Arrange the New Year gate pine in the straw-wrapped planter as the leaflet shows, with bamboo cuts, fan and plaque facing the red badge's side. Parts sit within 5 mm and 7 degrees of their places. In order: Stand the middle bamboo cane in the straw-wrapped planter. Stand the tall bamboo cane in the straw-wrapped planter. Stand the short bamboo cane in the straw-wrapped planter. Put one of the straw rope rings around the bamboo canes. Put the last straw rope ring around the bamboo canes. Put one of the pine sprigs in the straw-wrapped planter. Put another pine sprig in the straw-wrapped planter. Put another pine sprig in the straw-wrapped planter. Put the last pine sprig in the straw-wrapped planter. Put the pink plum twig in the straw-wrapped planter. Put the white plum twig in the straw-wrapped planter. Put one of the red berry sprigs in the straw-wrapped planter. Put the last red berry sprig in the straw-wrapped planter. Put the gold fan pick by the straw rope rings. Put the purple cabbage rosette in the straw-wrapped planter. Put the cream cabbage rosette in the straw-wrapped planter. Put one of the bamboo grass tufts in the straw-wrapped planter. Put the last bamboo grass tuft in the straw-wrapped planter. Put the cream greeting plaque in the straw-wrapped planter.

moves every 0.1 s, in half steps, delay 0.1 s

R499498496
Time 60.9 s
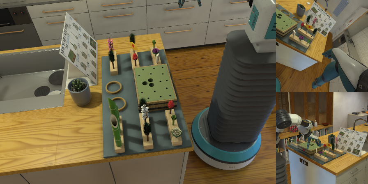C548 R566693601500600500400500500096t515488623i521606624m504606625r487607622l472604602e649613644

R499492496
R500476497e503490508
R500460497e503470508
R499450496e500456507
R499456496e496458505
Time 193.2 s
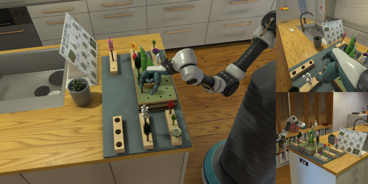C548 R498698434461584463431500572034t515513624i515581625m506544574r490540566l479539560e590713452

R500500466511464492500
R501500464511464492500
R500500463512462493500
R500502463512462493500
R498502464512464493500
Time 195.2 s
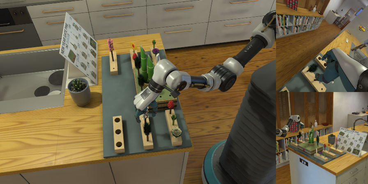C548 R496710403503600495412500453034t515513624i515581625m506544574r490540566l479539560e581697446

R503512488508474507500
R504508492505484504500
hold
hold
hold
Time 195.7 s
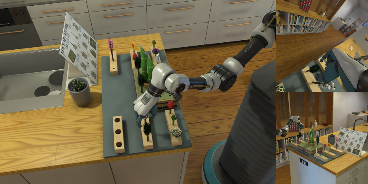C548 R496712401500600500420500440034t515513624i515581625m506544574r490540566l479539560e581696445

R503508500
R503522500
R503530500
R504528499
R504526499
R504520499
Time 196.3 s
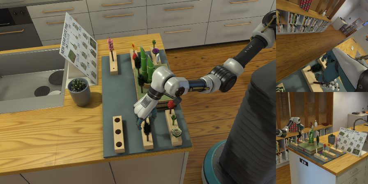C548 R496718402500600500420500440034t515513624i515581625m506544574r490540566l479539560e582698446

R504510499
hold
hold
Rt500506500i500494500
R503496500t500512500i500488500
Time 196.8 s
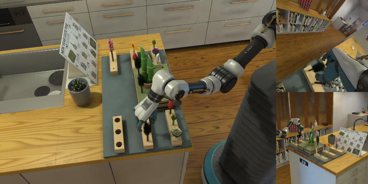C548 R496721402500600500420500440034t515513624i515581625m506544574r490540566l479539560e583700446

Rt500512500i500488500
Rt500510500i500495500
Rt500500499i500497499
Rt500505499i501491498m500500499r500500499l500500499
Rt501510498i502485497m500500497r500500497l500500497
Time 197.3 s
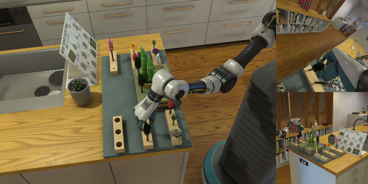C548 R496721402500600500420500440023t515521624i515573626m506544574r490540566l479539560e583700446

Rt501514498i502485497l501500497
Rt501515497m500500497r500500497
Rt501516497i501486497m500500497r500500497l501501497
Rm500500497
Rm500500497r500500497
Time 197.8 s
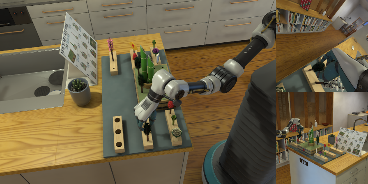C548 R496721402500600500420500440021t515521624i515571625m506544569r490540562l479539555e583700446

Rm500500497r500500497l500500498
hold
R504482499m500500497r500501497l500500498
R504458499
R503438498
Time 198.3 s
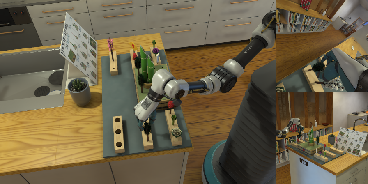C548 R496719402500600500420500440021t515521624i515571625m506544565r491540558l479540553e583700446

R503432498m500501498r499501499l500501499
R504438499
R507450502
R517454513500496500500r500502499l500501499
R533448528500492500500
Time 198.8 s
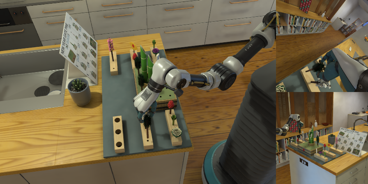C548 R497706402500600500420500440022t515521624i515571625m506545563r490541556l478541551e580694445

R544444552500490500500
R547446574500490500500
R538456592500490500500
R525464601500492500500
R511474606502492499500
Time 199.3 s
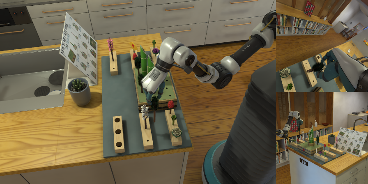C548 R506694418499600499425499433022t515521624i515571625m506545563r490543556l478542551e579699452

R498480608502492499500
R488488608500492497500
R481494609500492497500
R478502601500488500500
R473510592500484500500
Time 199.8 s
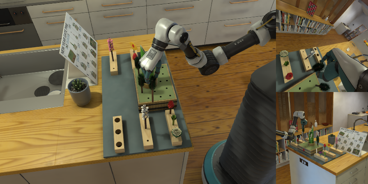C548 R503691445500600500430500428022t515521624i515571625m506545563r490543556l478542551e571701476

R477516569500484500500
R485518541500488500500t501513497i502487497
R495518516t501515497i502485497
R501520504500498500500t501512497i502487497
R503518500
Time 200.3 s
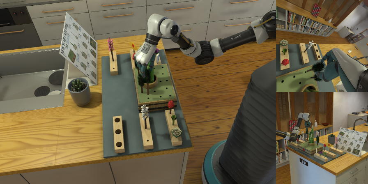C548 R498696458500600500438500422022t515521624i515571625m506545563r490543556l478542551e569699493

hold
Rt501513498
hold
hold
R504510499
